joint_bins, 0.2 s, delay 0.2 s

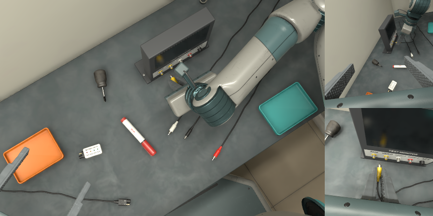R joints 91 29 -92 137 -121 96 104, 523 -80 907, 51 3 -86, 5 -100 0, 10. L joints 37 54 20 143 -76 90 2, 429 261 1133, 54 -69 -48, -84 -51 -21, 128. Torso joints 621. Camera 306 84 1865, 18 -10 -98, -49 -87 0

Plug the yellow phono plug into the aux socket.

128 127 128 126 128 128 127 0 128 128 128 128 128 128 128 255 129
